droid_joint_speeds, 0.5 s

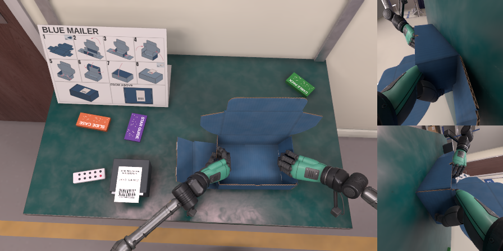R joints 53 61 -66 108 85 -24 -71, 533 -129 813, 63 11 -77, -1 99 14, 23, tips 15 39 125, 21 78 126, 4 76 126, -12 73 122, -28 69 110. L joints 38 57 -55 113 37 -20 -48, 549 123 824, 85 1 -52, -1 100 -1, 0, tips 12 -39 124, 17 -50 124, 5 -51 123, -12 -53 120, -27 -50 109. Torso joints 217. Base. Camera 210 210 1848, 40 1 -91, 2 -100 0

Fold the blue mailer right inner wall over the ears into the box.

[0.02, 0.02, 0.01, 0.05, -0.07, -0.02, 0.10, 1.00, 0.007, 0.058, -0.030, -0.001, -0.033, -0.007, 0.001, -0.015, -0.004, 0.000, -0.007, -0.003, 0.000, 0.006, 0.000, -0.01, 0.01, 0.01, 0.01, -0.01, 0.00, 0.01, 1.00, 0.000, 0.000, 0.000, 0.000, 0.000, 0.000, 0.000, 0.000, 0.000, 0.000, 0.000, 0.000, 0.000, 0.000, 0.000, 0.000, 0.000, 0.000, 0.000]
